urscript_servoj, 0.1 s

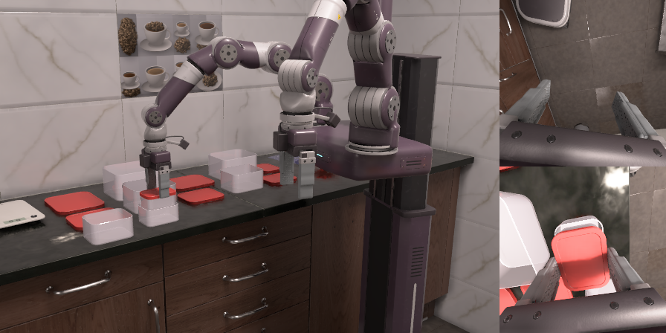R joints -2 51 21 65 0 44 -18, 556 -170 945, -1 0 -100, -34 94 0, 70. L joints 33 10 16 115 0 39 -33, 336 367 1094, 0 0 -100, 0 100 0, 94. Torso joints 801. Base. Camera 737 1359 1411, -28 -93 -25, -96 29 0
servoj([-0.0367, 0.8898, 0.3611, 1.1291, 0.0011, 0.7692, -0.3082]) # right
rq_move(65) # right
servoj([0.5752, 0.1769, 0.2835, 2.0029, 0.0013, 0.6791, -0.5763]) # left
rq_move(0) # left
set_torso([0.801])
set_base([0.000, 0.000, 0.0000])

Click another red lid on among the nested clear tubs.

servoj([-0.0362, 0.9268, 0.3697, 1.1109, 0.0011, 0.7383, -0.3088]) # right
rq_move(92) # right
